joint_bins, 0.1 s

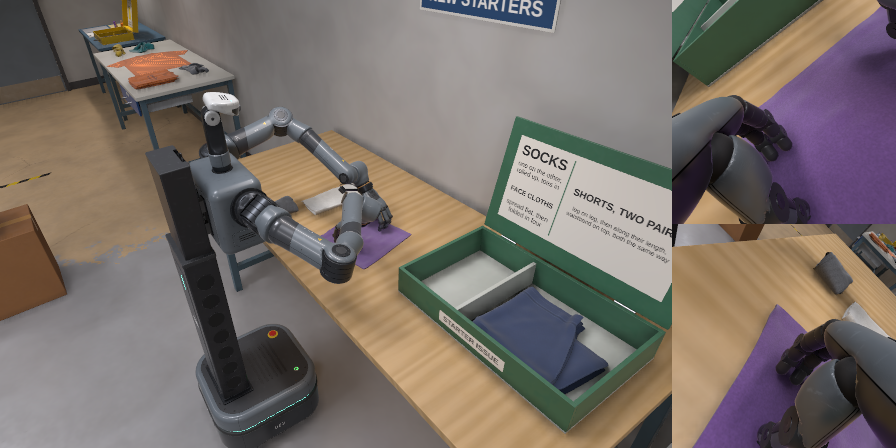R joints 29 76 -38 129 106 -67 -55, 405 -161 23, -1 0 -100, -23 97 0, 52, tips 17 12 124, 27 81 125, 6 81 125, -16 81 121. L joints 102 30 -109 87 120 -23 -16, 571 -111 23, 0 0 -100, -24 97 0, 51, tips 17 -13 123, 27 -81 124, 6 -81 124, -16 -81 121. Torso joints 570. Base. Camera -310 -1376 1076, 40 72 -56, 85 -52 -6

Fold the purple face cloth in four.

128 128 128 128 128 128 128 139 128 128 128 128 128 128 128 128 128 128 128 128 128 128 128 128 128 128 128 136 128 128 128 128 128 128 128 128 128 128 128 128 128 128 128 128
